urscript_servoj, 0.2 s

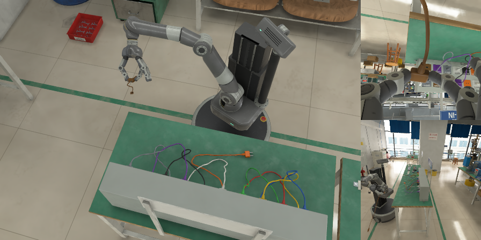R joints 86 27 30 59 -99 -122 45, 459 -418 999, 65 45 -62, -57 82 1, 30, tips 0 -30 175, 30 94 176, 0 24 177, -30 95 177. Torso joints 368. Base. Camera 1091 554 2471, -35 -35 -87, -64 77 -5
servoj([1.4960, 0.4720, 0.5270, 1.0284, -1.7284, -2.1232, 0.7859])
rq_move(205)
set_thumb([0.000, -0.030, 0.175])
set_index([0.030, 0.094, 0.176])
set_middle([0.000, 0.024, 0.177])
set_ring([-0.030, 0.095, 0.177])
set_torso([0.368])
set_base([0.000, 0.000, 0.0000])

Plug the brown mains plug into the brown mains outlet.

servoj([1.4969, 0.4680, 0.5218, 1.0453, -1.7336, -2.1105, 0.7668])
rq_move(230)
set_thumb([0.000, 0.005, 0.160])
set_index([0.030, 0.094, 0.177])
set_middle([0.000, -0.025, 0.148])
set_torso([0.393])
set_base([0.000, 0.000, 0.0003])
